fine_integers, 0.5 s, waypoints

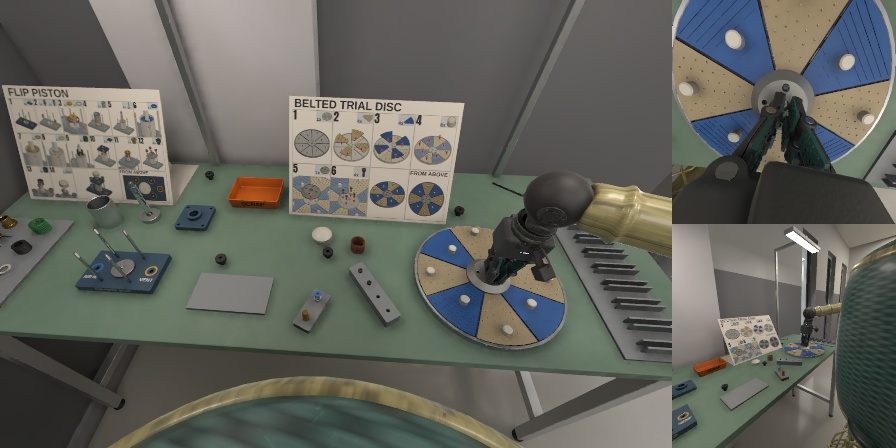R 586 -195 56, 13 2 -99, 11 -99 -1, 8. Base. Head 17 47. Camera 127 22 600, 66 20 -73, 29 -96 0
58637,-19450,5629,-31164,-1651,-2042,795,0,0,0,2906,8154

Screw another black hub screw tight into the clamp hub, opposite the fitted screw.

58002,-20928,5586,-28779,13671,-1858,0,-3,0,-1,2893,8151
